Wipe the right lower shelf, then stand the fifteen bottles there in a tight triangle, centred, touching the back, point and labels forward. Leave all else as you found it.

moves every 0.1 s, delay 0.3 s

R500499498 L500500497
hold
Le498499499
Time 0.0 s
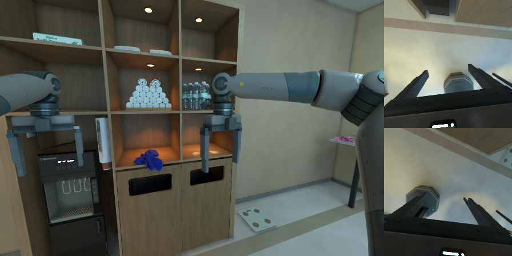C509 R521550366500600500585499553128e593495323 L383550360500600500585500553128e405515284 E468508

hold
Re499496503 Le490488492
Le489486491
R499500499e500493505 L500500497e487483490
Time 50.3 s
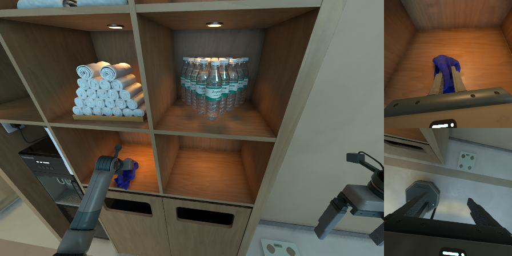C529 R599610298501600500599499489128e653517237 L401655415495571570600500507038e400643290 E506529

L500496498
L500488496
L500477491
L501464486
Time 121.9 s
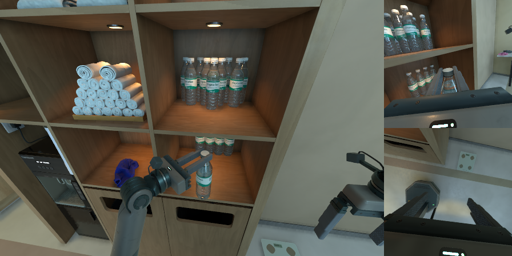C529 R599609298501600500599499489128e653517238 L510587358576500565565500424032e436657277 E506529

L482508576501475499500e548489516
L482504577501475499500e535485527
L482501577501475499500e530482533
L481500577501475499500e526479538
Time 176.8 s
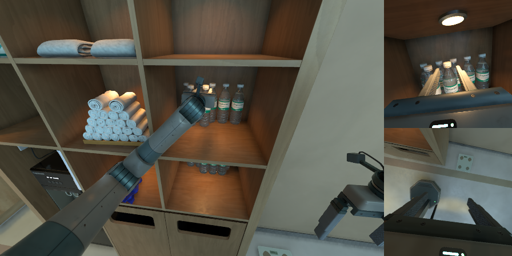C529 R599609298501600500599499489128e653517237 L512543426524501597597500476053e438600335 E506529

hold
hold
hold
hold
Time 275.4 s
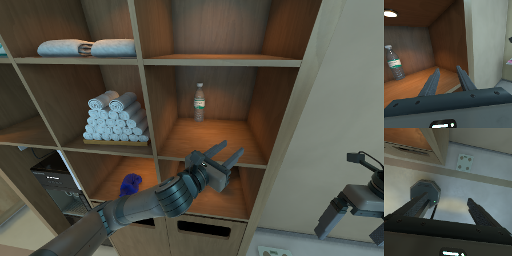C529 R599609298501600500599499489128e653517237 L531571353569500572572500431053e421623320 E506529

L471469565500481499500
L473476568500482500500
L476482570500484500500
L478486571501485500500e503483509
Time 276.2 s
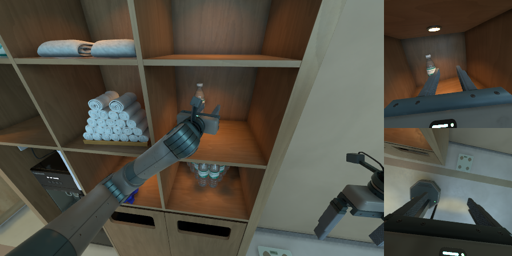C529 R599610298501600500599499489128e653517237 L514549390536501593593500464053e427605333 E506529

L484491571500488500500e516480509
L488492567501490500500e517479509
L492493561501493500500e517480508
L496494548501496500500e515482507
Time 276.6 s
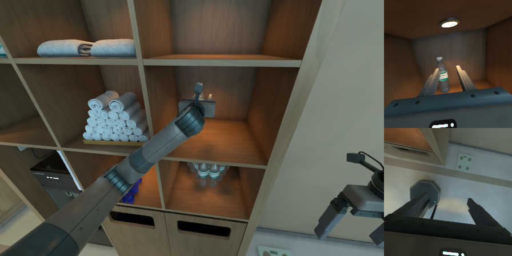C529 R599610298501600500599499489128e653517237 L509546414521500598598500479053e430598336 E506529

L498496535e512486505
L499497522500499500500e508490503
L500498513
L499499506
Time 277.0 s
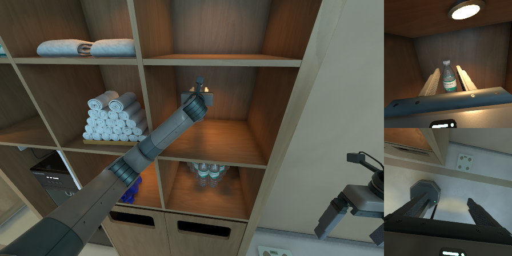C529 R599610298501600500599499489128e652517237 L506543435511500599599500489053e434592338 E506529

L499499502
hold
hold
hold
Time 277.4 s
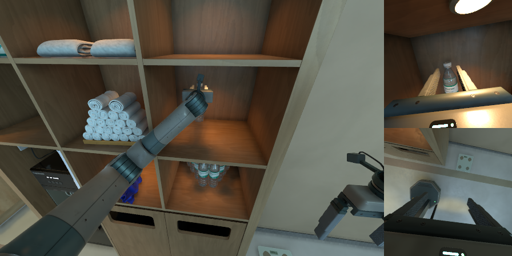C529 R599610298501600500599499489128e653517237 L506543441511500599599500489053e436589339 E506529

hold
hold
L498499499
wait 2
L499499499e506505498
Le515513495
Le524521492
Le530524490
Le533525488
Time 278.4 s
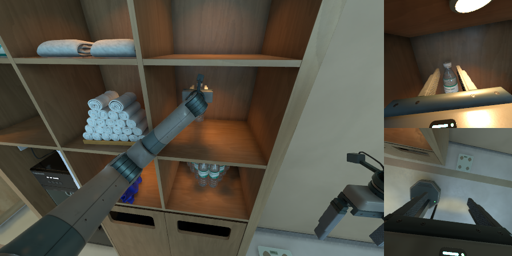C529 R599610298501600500599499489128e653517237 L506543441511500599599500489053e437589339 E506529

Le534523487
hold
hold
L497499499
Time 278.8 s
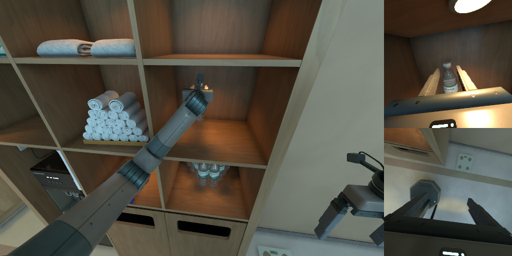C529 R599609298501600500599499489128e653517237 L507543441511501599599500489053e444596336 E506529

hold
hold
hold
L499498504
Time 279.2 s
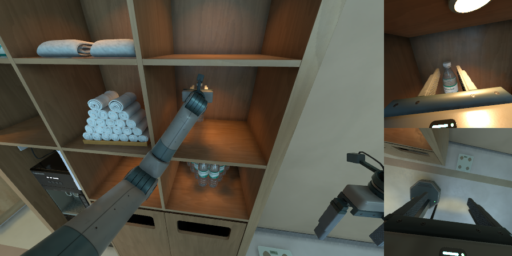C529 R599610298501600500599499489128e652517237 L506543441511500599599500489053e450600334 E506529

L499498511
L500497523501500499500
L501497532
L501497536
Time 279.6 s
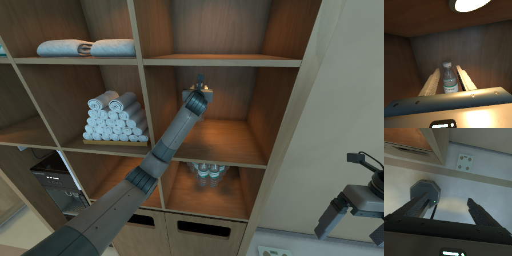C529 R599610298501600500599499489128e652517237 L506543442511500599599500489053e450600334 E506529

L501497534
L501498527500500500500
L501498520
L500498513
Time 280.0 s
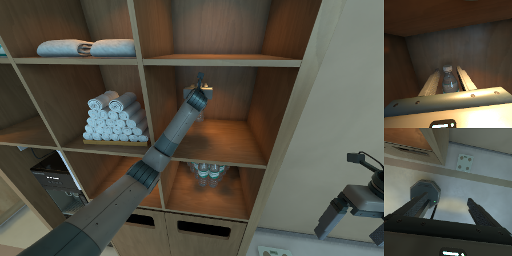C529 R599610298501600500599499489128e652517237 L507542452510500599599500490053e452595336 E506529

L499498508
hold
hold
hold
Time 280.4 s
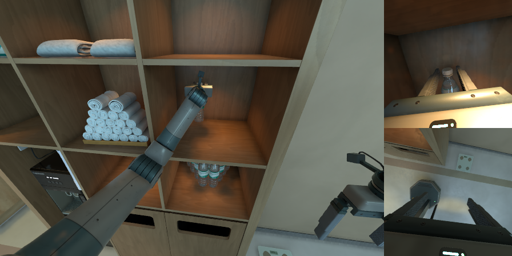C529 R599610298501600500599499489128e652517237 L508542459510500599599500490053e455589337 E506529

L498498499500500500472
hold
hold
hold
L498498498
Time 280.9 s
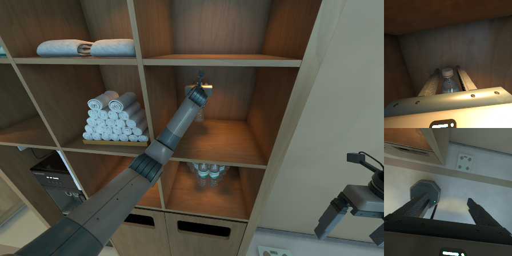C529 R599610298501600500599499489128e652517237 L508542460510500599599500490053e455588337 E506529

L498493496500500500491
L499487493
L501483483500502500500
L505482470501504500500
L509486455501505500500
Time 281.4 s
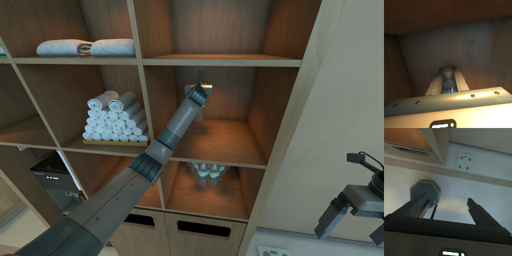C529 R599610297501600500599499489128e652517237 L508542460510500599599500490032e455588337 E506529

L512490444501507500500
L514493437501508500500
L514495434501508499500e492527491
L514496437501508499500e493524491
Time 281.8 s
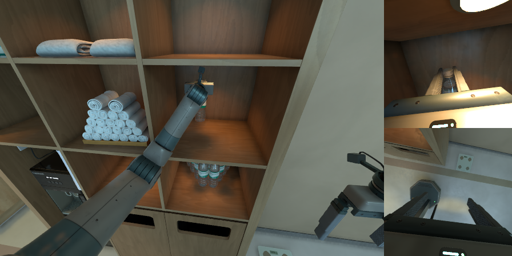C529 R599609297501600500599499489128e652517236 L510538451514500599599500486032e454590337 E506529

L513497442501507500500e495520492
L510496453501506500500e498514494
L507497465e499510496
L503497479e500505498
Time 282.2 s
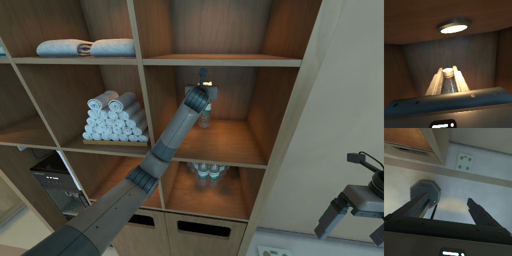C529 R599610297501600500599499489128e652517236 L515537431523500597597499477032e451599334 E506529

Le500503499
L499498496501501500500
hold
hold
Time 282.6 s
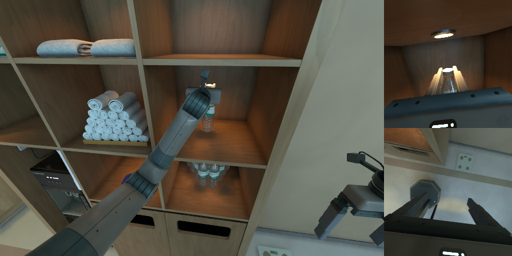C529 R599609298501600500599499489128e652517237 L517537421527500596596500473032e451602333 E506529

hold
hold
L500497489500501499500
L502497479500502499500
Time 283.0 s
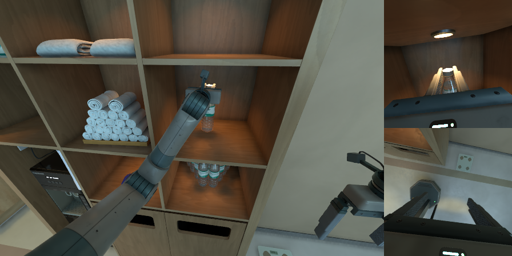C529 R599609297501600500599499489128e652516237 L517537420527500596596500473032e450603333 E506529

L505496462500504500500
L507495448501505500500
L509494435501506500500
L510495428501507500500
L510495425501507500500e510509493
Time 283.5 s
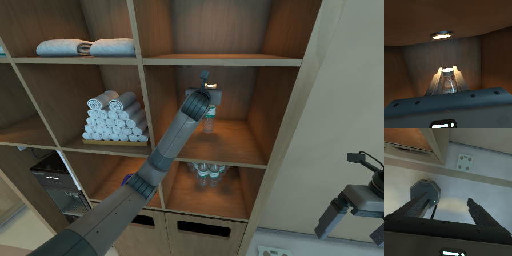C529 R599609297501600500599499489128e652517236 L518537415529500596596500471032e450604332 E506529

L510495424501507500500
L510495424500507500500
L510496423500508500500
L511497423500508500500
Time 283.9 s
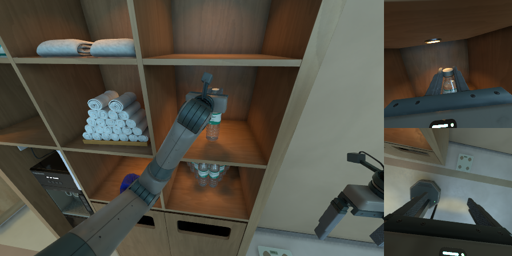C529 R599609297501600500599499489128e652517237 L521536395536500593593500464032e453608330 E506529

L513501424501508500500e525501492
L515512430501508500500e521510488
L517526438501509500500e512523481
L519543455500509500500e498541473
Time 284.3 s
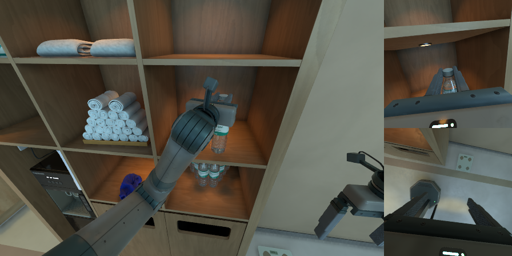C529 R599609298501600500599499489128e652516237 L525535371544500590590500456032e459609328 E506529

L520556471500509499500e481554467
L521565486500508500500e467560462
L520570494500508500500e458559460
L518572498500506500500e455554458
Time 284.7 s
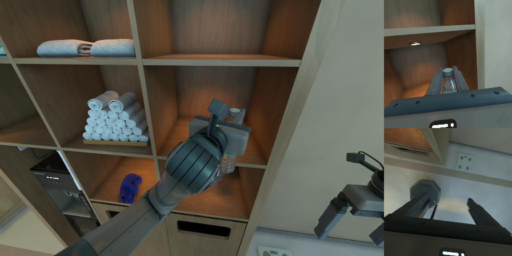C529 R599610298501600500599499489128e652516237 L530542351552499586586501448032e464615323 E506529

L515573499500505500500e455549457
L511573499500502500500e459544454
L507573499500499500500e464540451
L501573500500495500500e471538447
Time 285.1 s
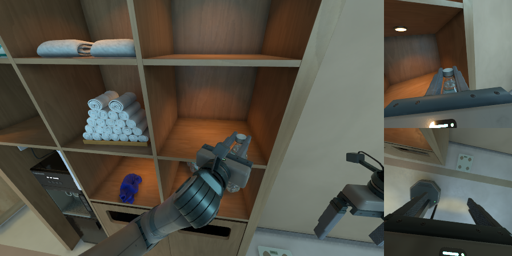C529 R599609298501600500599499489128e652516237 L537564348558499581581501442032e453633310 E506529

L495573500500492500500e478536443
L487572501500487500500e485534438
L481571502500483500500e492531435
L477566507501479500500e502525438
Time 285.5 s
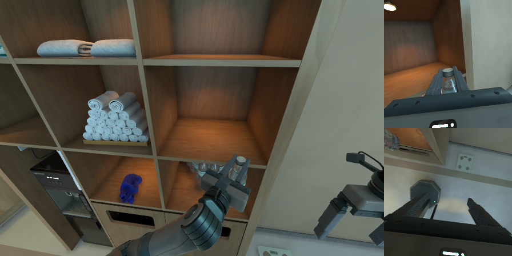C529 R599610298501600500599499489128e652517237 L540588349558499581581500442032e441647295 E506529

L475560514501477500500e511519446
L474550522501475500500e520513459
L473542529501475500500e527507473
L474531535501474499500e533501487
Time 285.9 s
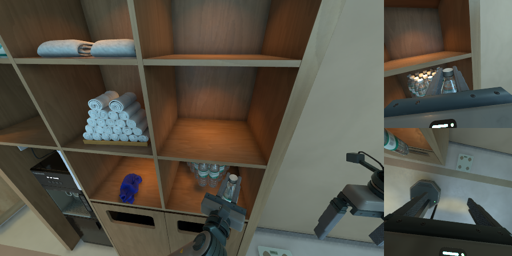C529 R599610298501600500599499489128e652517237 L536611350544499590590500456032e437658275 E506529

L474524540501474499500
L475516544501474499500
L476511548501475499500e542488520
L478509552501476499500e535480542
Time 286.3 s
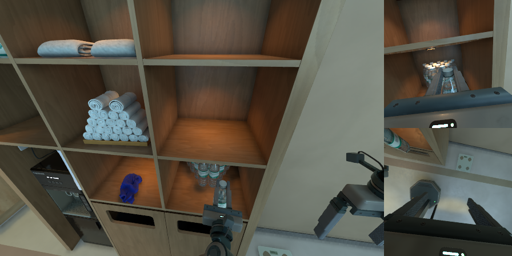C529 R599609298501600500599499489128e652516238 L528626359518499598598500482032e443661264 E506529

L480508556501478499500e526472560
L485507558501482499500e522469561
L491506557501488500500e522470552
L497504550500493500500e520475539
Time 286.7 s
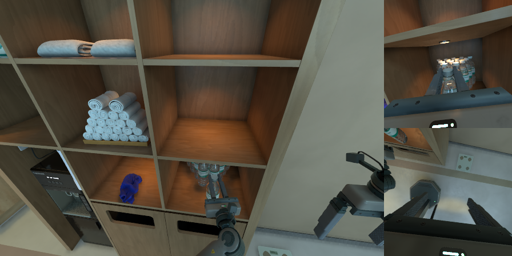C529 R599610298501600500599499489128e652516238 L521632375490497599600499510032e456658269 E506529

L501502540
L502501529
L502502520
L500503511
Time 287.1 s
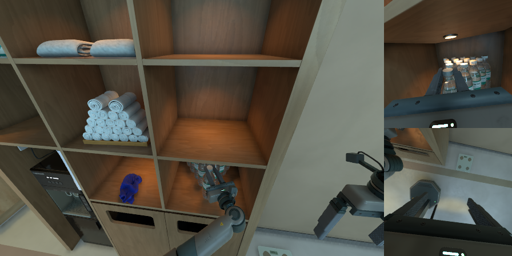C529 R599610298501600500599499489128e652516237 L518635393473497596596499527032e463649285 E506529

L499504504
hold
hold
hold
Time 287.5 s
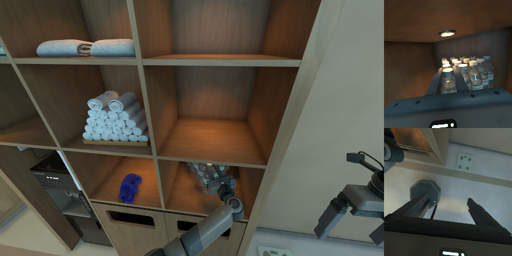C529 R598610298501600500599499489128e652516237 L519636401472498596596499528032e465645291 E506529

L499500499501500500514
hold
hold
hold
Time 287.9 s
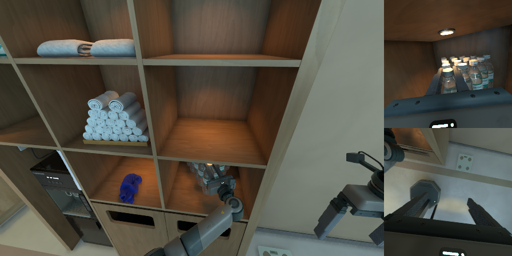C529 R599609298501600500599499489128e652516237 L519637401473498596596500527032e466645291 E506529

L499499497
L500499492
L503499483499500500500
L506499469498501500500e497508488
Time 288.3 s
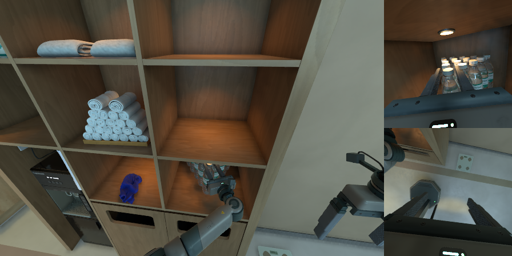C529 R599610298501600500599499489128e652516238 L519637402473497596596499527046e466645291 E506529

L508498456498503499507e489511487
L506500444497507499500e477517481
L502501438497511499500e466523473
L497504434497515500500e455526467
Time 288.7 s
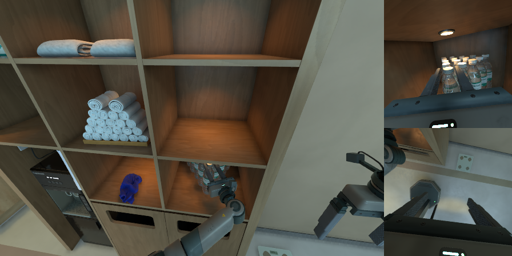C529 R599610298501600500599499489128e652516237 L520637397473498596596499527046e465646288 E506529

L493505434497518500500e446525465
L491505438498518500500e445521468
L491505446498517500500e450515473
L493503458499513500500e461510480
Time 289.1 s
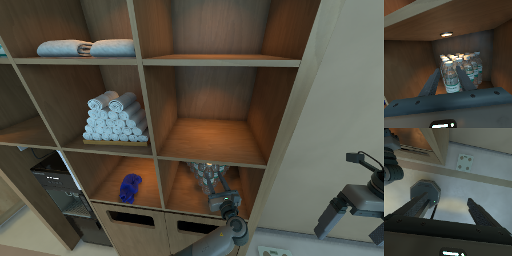C529 R598610298501600500599499489128e652516238 L521638377485502599599500515053e451655278 E506529

L495502469499509500500e472506486
L497501480500506500500
L497501487500504500500
L498500493
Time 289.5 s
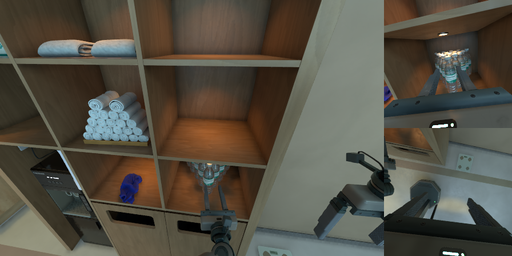C529 R599609298501600500599499489128e652516238 L519640362502505600600500498053e439659272 E506529

L498499496
hold
hold
hold
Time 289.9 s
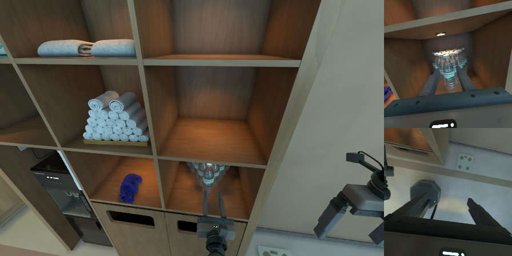C529 R599610298501600500599499489128e652516238 L519640357507505600600500493053e434660270 E506529

hold
hold
hold
L499499500
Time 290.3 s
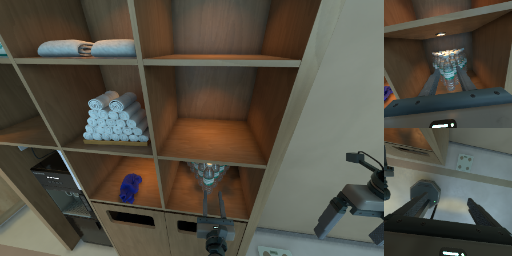C529 R599610298501600500599499489128e652516238 L519640356508505600600500492053e434660269 E506529

hold
hold
hold
hold
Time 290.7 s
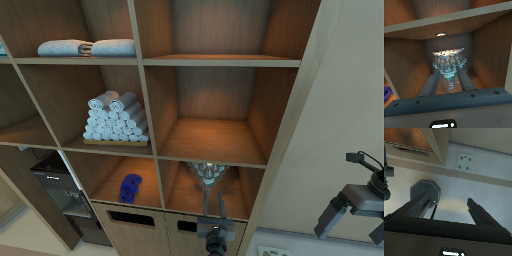C529 R599610298501600500599499489128e652516238 L519640356508505600600500492053e434660269 E506529

done
